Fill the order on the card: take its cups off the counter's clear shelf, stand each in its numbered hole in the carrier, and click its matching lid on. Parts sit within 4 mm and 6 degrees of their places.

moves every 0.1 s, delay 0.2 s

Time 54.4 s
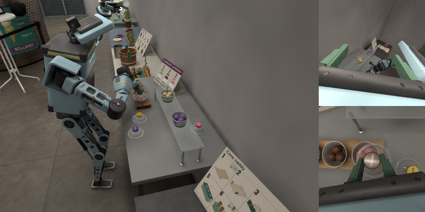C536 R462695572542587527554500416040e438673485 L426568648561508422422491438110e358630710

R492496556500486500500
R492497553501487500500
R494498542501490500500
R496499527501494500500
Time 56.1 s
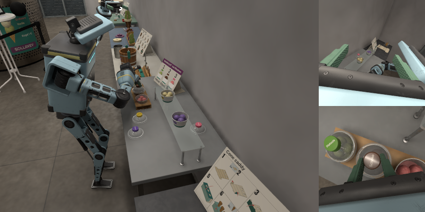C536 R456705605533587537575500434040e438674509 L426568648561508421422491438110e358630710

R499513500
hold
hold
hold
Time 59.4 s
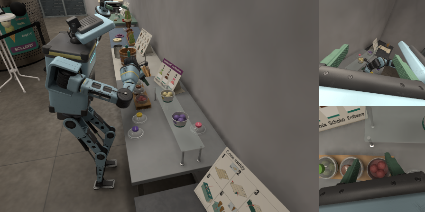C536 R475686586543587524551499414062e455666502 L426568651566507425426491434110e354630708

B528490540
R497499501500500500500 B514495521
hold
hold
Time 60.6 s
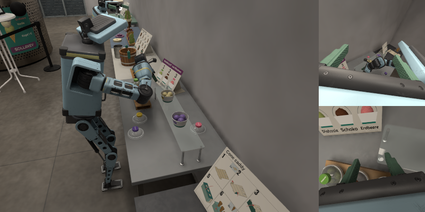C536 R486686598538587530562500421062e474666511 L429568656575508435435491424110e350630704

R519501490500502501500
R532501482499503501500
R541501476499504502500
R546502472499505502500
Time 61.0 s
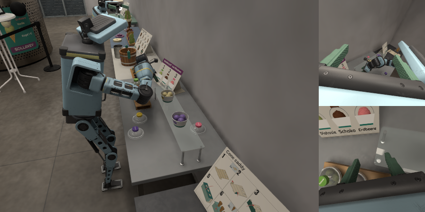C536 R494686594538588528560500420062e475665507 L429568656575508435435491424110e350630704

R547503470499506502500
R545504468499506502500
R543505466499506502500
R541506464499507502500
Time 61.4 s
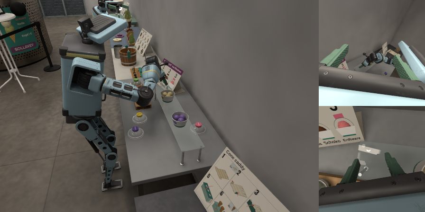C536 R512687583538589525554501416062e476663498 L429568656575508435435491424110e350630704

R539507461499507502500
R536508458499507502500
R534509457499507502500
R531511455499507502500
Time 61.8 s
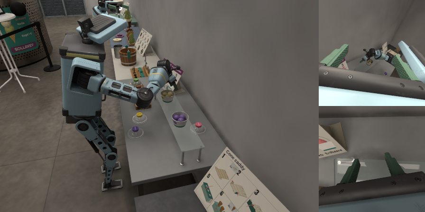C536 R530690567537591520545501411062e476661489 L429568656575508435435491424110e350630704

R528513454499508503500
R525513452499508503500
R524513452499507502500
R523514452499506502500
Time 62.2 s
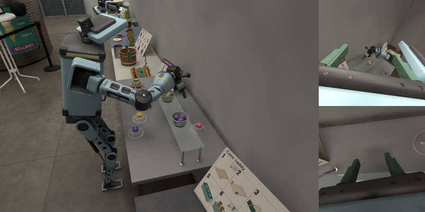C536 R543695548535593514535502406062e475660482 L429568656575508435435491424110e350630704

R522514451498507502500
R523513451498507502500
R523512452499506502500
R523513452499505502500
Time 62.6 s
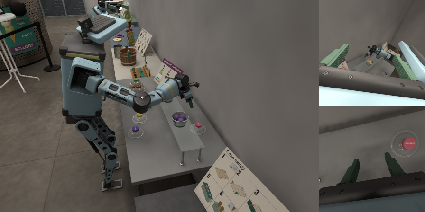C536 R553701527533594509525501403062e474659477 L429568656575508435435491424110e350630704

R522514455499505501500
R516514467499504501500
R510512480
R505507492
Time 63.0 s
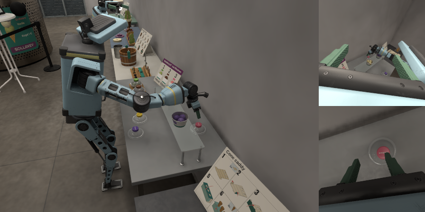C536 R564706507531595506517501401062e475657477 L429568656575508435435491424110e350630704

hold
hold
hold
R499507499
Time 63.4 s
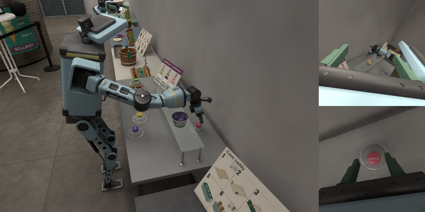C536 R565709503530595505516500401062e475657478 L429568656575508435435491424110e350630704

R499513498
R499518499
R499519500
R499519500
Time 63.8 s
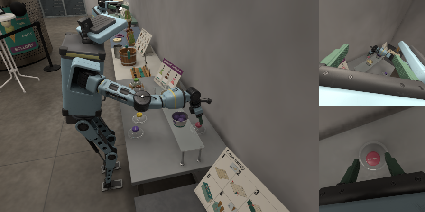C536 R565713503531595505516500401062e474659479 L429568656575508435435491424110e350630704

R500514500
R500508500
hold
hold
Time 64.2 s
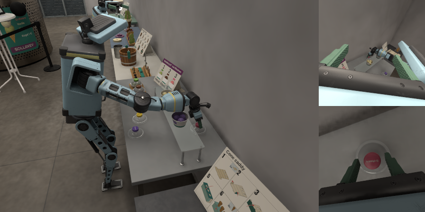C536 R565720503531595505516500401062e474661480 L429568656575508435435491424110e350630704

R500500500500500500469
hold
hold
hold
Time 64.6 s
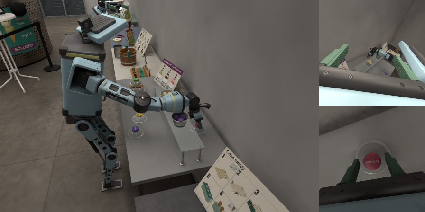C536 R565720503531595505516500401052e474661480 L429568656575508435435491424110e350630704

hold
hold
hold
hold
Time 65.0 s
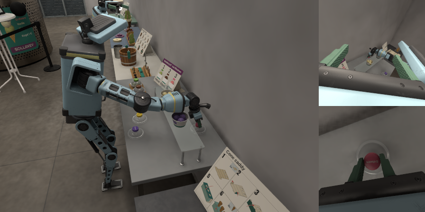C536 R565720503531595505516500401037e474661480 L429568656575508435435491424110e350630704

R500491501500500500493
R500480502500499500504
R498465507500497500500
R496455513500496500500
R493452520500495500500
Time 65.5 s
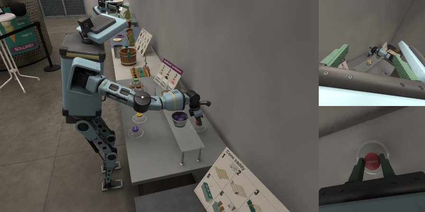C536 R564709505531595506519500402037e474659478 L429568656575508435435491424110e350630704

R489454525500494501500
R485457528500494501500
R482459530501494500500
R478462531501493500500e501494500
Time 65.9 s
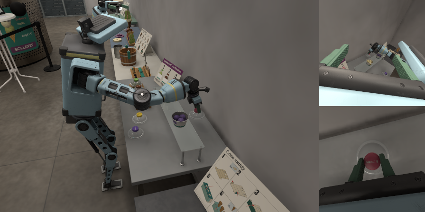C536 R560691514530595508526500404037e476652476 L429568656575508435435491424110e350630704

R473465530500493501500
R468469530500493501500
R464472530500492500500
R461477530500492500500
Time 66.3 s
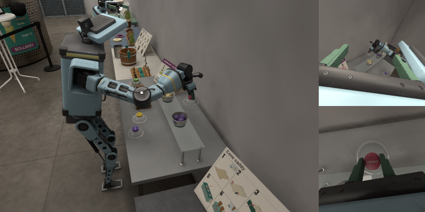C536 R548676527529595511536500407037e476650475 L429568656575508435435491424110e350630704

R459481529500492501500
R457486529501492501500
R456489530501492501500e501494498
R455494530500492501500e502492500
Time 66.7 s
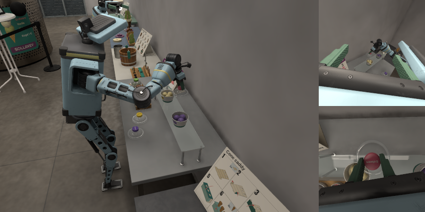C536 R527667541528595515549500413037e476649475 L429568656575508435435490424110e350630704

R454497530500492501500e502490501
R454502531501492501500e502494505
R454504530501492501500e503499509
R454509530500492501500e504496510
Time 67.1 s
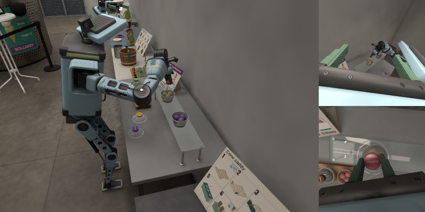C536 R510666552526595518557500418037e477645475 L429568656575508435435491424110e350630704

R455512529500493500500e504497513
R455515527500493500500e504504517
R456519526501493501500
R458523525501493501500
